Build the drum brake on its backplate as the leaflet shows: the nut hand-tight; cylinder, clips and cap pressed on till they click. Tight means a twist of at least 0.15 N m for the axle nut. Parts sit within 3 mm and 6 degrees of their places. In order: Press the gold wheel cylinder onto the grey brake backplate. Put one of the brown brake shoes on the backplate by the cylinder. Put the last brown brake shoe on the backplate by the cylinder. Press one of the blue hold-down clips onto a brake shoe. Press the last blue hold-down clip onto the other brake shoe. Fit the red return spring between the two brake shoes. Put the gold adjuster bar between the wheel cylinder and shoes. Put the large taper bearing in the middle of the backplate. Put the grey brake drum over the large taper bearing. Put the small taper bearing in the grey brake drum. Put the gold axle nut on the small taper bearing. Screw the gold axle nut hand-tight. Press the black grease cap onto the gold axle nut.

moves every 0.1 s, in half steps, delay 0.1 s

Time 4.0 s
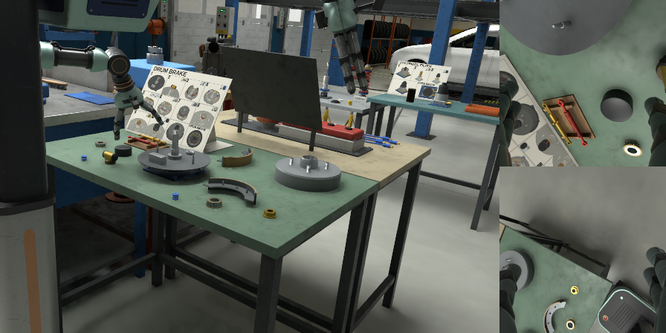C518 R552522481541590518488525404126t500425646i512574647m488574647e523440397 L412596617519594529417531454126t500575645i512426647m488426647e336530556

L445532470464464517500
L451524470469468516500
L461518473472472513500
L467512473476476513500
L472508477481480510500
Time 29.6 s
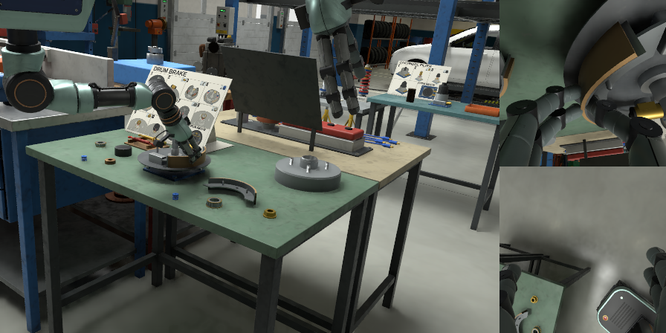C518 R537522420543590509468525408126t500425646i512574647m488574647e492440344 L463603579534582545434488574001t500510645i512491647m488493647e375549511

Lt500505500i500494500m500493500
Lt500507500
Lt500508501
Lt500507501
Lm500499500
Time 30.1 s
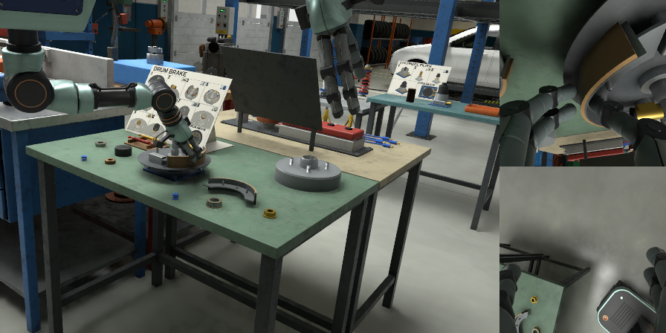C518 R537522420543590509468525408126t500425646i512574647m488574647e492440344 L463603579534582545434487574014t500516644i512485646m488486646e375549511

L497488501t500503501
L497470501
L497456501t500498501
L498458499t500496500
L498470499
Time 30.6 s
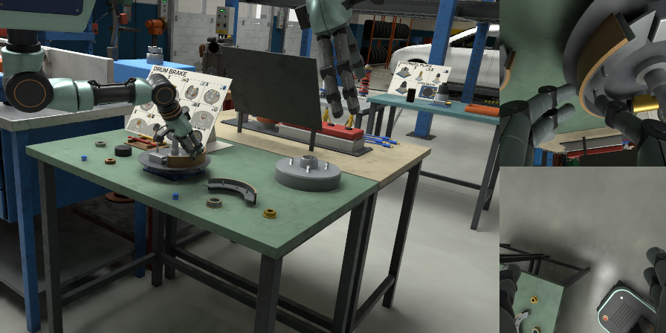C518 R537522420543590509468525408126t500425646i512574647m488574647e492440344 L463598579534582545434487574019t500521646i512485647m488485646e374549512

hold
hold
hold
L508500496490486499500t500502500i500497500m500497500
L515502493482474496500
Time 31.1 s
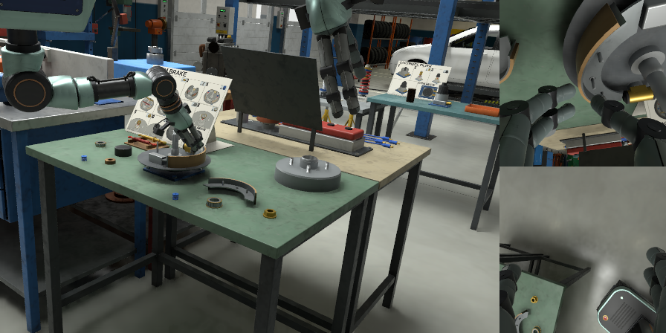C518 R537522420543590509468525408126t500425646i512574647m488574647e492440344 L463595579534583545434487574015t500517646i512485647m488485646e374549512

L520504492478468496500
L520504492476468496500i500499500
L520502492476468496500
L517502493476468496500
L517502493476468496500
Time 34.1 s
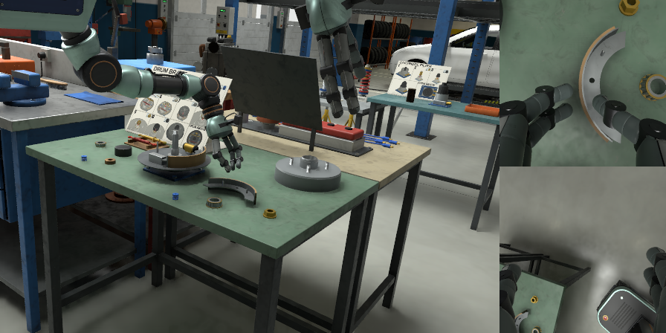C518 R537522421543590509468525408126t500425646i512574647m488574647e492440344 L493604565541587473450496413020t500519646i512482647m488482647e407538534

L508502494486482497500
hold
hold
hold
L496520499
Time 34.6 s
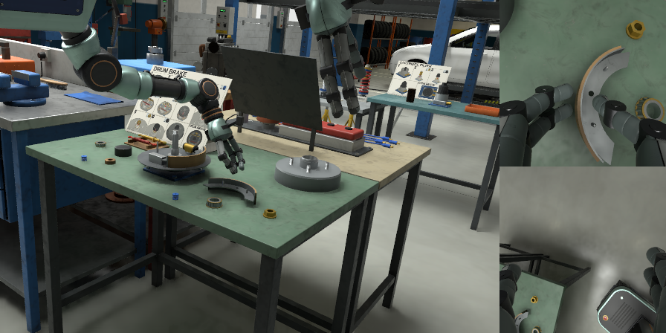C518 R537522421543590509468525408126t500425646i512574647m488574647e492440344 L496605564546583470463488408020t500519646i512482647m488482647e407538534

L498542499
L499548497
L498538499
L498520499
hold
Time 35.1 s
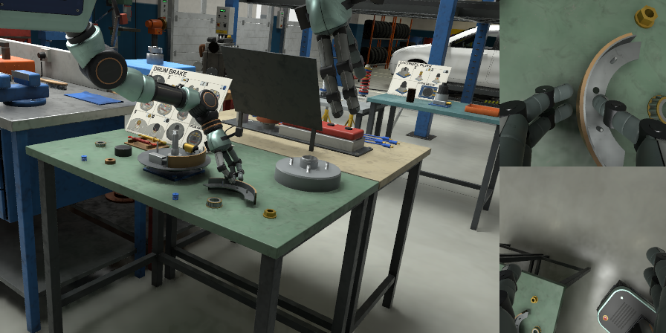C518 R537522421543590509468525408126t500425646i512574647m488574647e492440344 L496613564546583470462487408020t500519646i512482647m488482646e411536535

L496500499
hold
Lt500496500i500504500m500504500
Lt500495500i500505500m500505500
Li500505500
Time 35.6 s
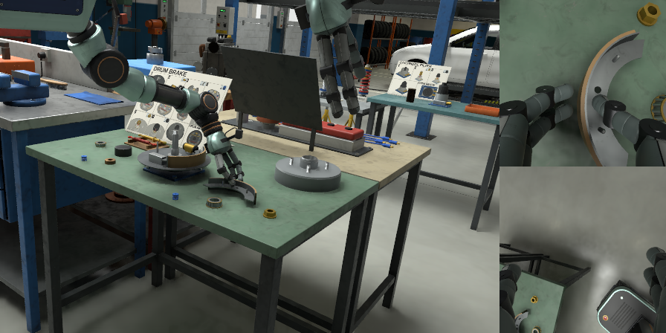C518 R537522420543590509468525408126t500425646i512574647m488574647e492440344 L496614564546583470462488408018t500518646i512483647m488483647e411536535

Lt500494500i500505500m500505500
Lt500494500i500505500m500505500
Lt500494500i500505500m500505500
Lt500493499i500505500m500505500
Lt500493499i500505500m500500499
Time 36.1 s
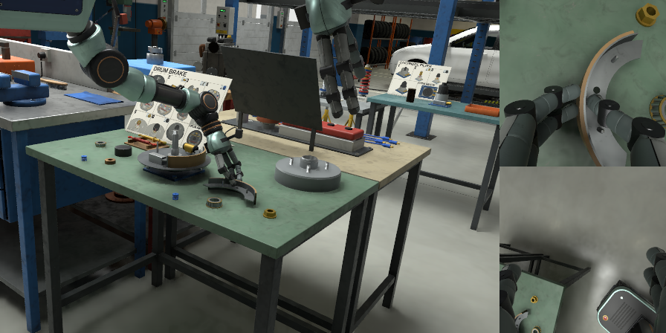C518 R537522420543590509468525408126t500425646i512574647m488574647e492440344 L496614564547583470462488408006t500513646i512490647m488489647e411536535

Lt500493499i500503500m500499499
Lt500488494i500508496m500510496
Lt500478487i500517491m500519492
Lt500471480i500524485m500525487
Li500523487m500523488
Lt500472482i500523487m500523488
hold
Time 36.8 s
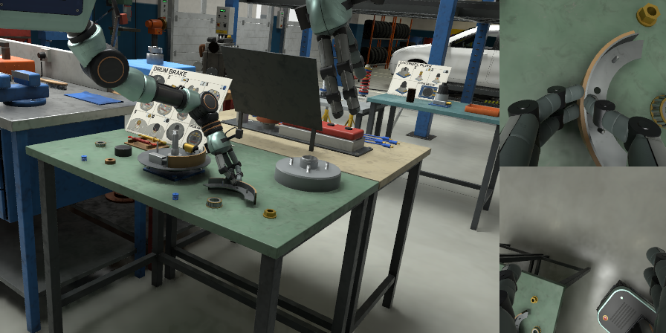C518 R537522420543590509468525408126t500425646i512574647m488574647e492440344 L496614564547583470462488408000t500508645i512493646m488491646e411536535

hold
L492470504500496500500
L487438508500492500500
L473418522501482498500t500475485i500521489m500521490
L453420530500470500500t500473482i500523487m500523488
L440432536500462500500
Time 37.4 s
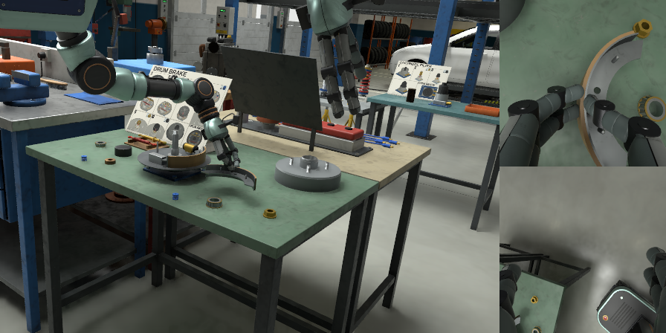C518 R538522421543590509468524408126t500425646i512574647m488574647e492440344 L494605566548583473469488406000t500508645i512493646m488491646e403540534

L439448540499460497500
L443462541499462497500t500473483
L445464542498462499500
L443462539498462499500
L442462539500460500500
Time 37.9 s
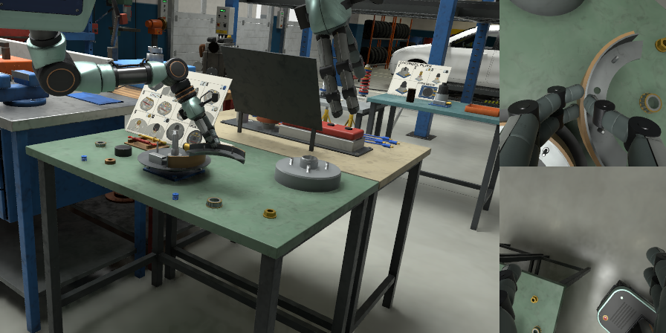C518 R537522421543590509468525408126t500425646i512574647m488574647e492440344 L477591578555584494507488401000t500508645i512493646m488491646e381542536

L440464536500460500500
L442462539501460498500
L443462539501462498500
L443462539500462500500
L441462540498460499500
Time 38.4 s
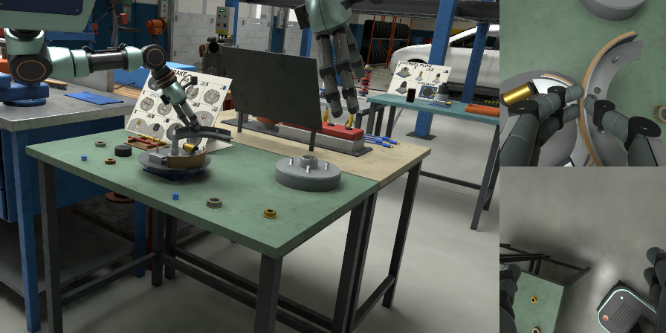C518 R537522421543590509468525408126t500425646i512574647m488574647e492440344 L463582588554583512538488408000t500508645i512493646m488491646e362537542

L443464539498460499500
L443464539500460500500
L444464537501460498500
L442464537501460498500
L442468537500460500500
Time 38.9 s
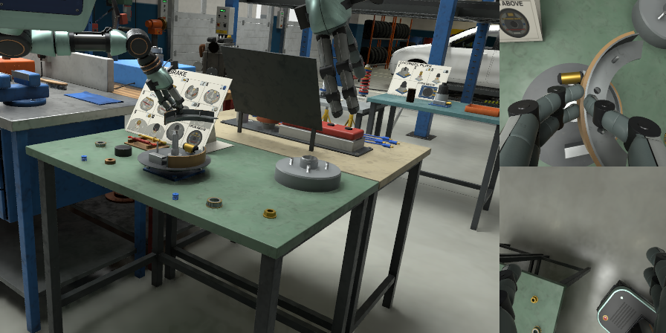C518 R537522421543590509468525408126t500425646i512574647m488574647e492440344 L447573600545583532571488431000t500508645i512493646m488491646e347523552

L438482537500460500500
L437504533500462500500
L439542521500470500500
L449576505501480498500
L458594492501488498500
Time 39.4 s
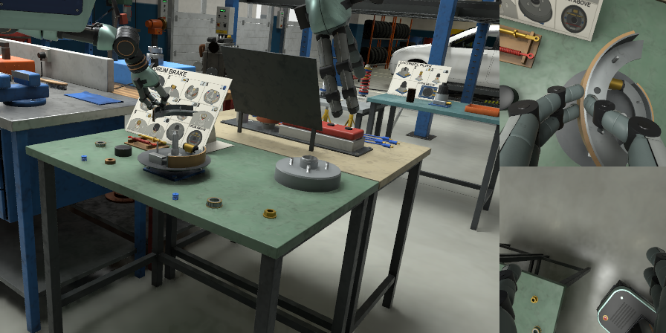C518 R537522421543590509468525408126t500425646i512574647m488574647e492440344 L431576609533583544589488457000t500508645i512493646m488491646e339509558

L471588485
L480574484m500524487
L487552489
L494526494
L497508497
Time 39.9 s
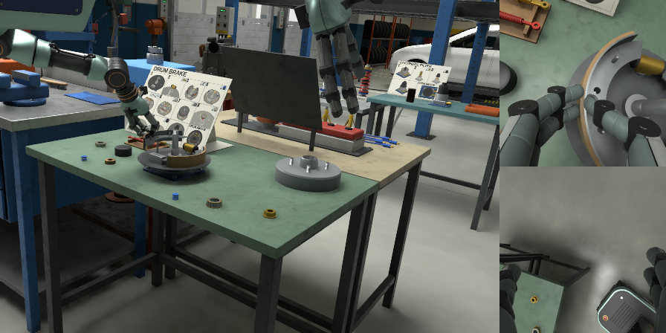C518 R537522421543590509468525408126t500425646i512574647m488574647e492440344 L425595607532583546591488459000t500508645i512493646m488492646e339524545

L498498499500500500500
hold
L499496497
L499504497501500498500
L499512497
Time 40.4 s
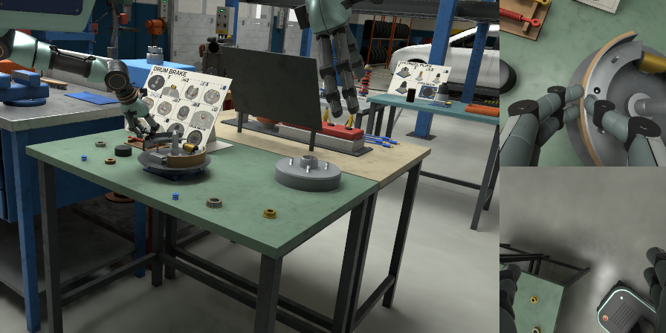C518 R537522421543590509468525408126t500425646i512574647m488574647e492440344 L425597607531583545591488460000t500508645i512493646m488492646e340525544

L499516497
L499516497
L499518497
L499518497
L498510499
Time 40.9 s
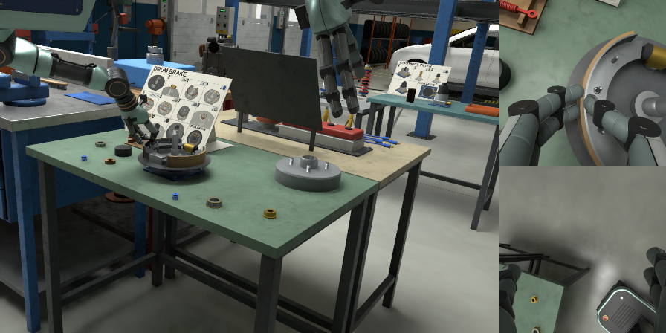C518 R537522421543590509468525408126t500425646i512574647m488574647e492440344 L425602606532583546591488460000t500508645i512493646m488492646e342528541

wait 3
L496502499t500486493i500512494m500513494
Lt500501500i500501500m500501500
Lt500502500i500499500m500499500
L498502499t500502500i500497500m500497500
Lt500503500i500496500m500496500
Lt500505500i500493500m500494500
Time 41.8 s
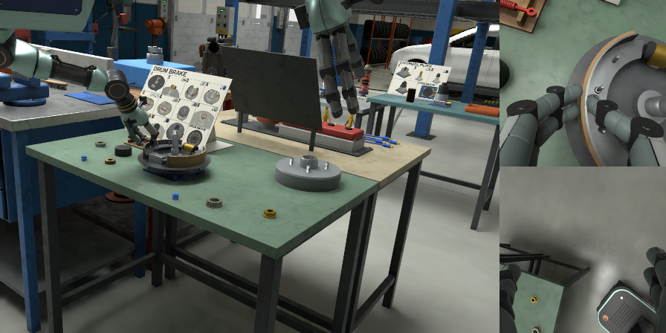C518 R537522420543590509468525408126t500425646i512574647m488574647e492440344 L425603606532583546590487459003t500510645i512491646m488490646e343529540

Lt500507500
Lt500508501m500497500
Lt500507501
hold
L498488499t500504501
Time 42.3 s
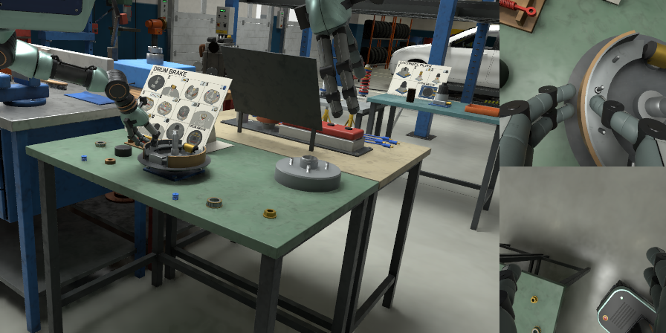C518 R537522420543590509468525408126t500425646i512574647m488574647e492440344 L425603606532583546591487459014t500516645i512485646m488484646e343529540

L498468499t500502501
L500458500t500499500
L498460499t500497500
L498470499
L499484497
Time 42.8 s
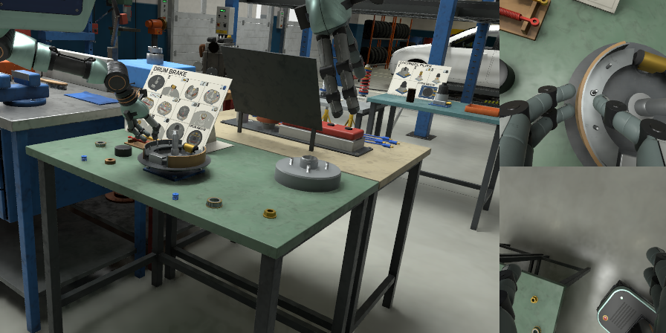C518 R537522421543590509468525408126t500425646i512574647m488574647e492440344 L425597606532583546591487460017t500519645i512485646m488484646e339524544

Lt500499500
hold
hold
L505482485497502503500t500505500i500494500m500495500
L517466466494504506500
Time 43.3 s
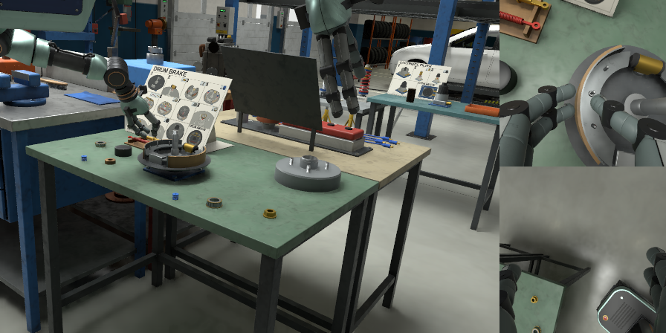C518 R537522421543590509468525408126t500425646i512574647m488574647e492440344 L425595606532583545591488460015t500517645i512484646m488484646e339523545

L531476437488504510500i500495500
L542498411482506515500
L551508399479508516500
L552508395479508516500
L552510395479506518500
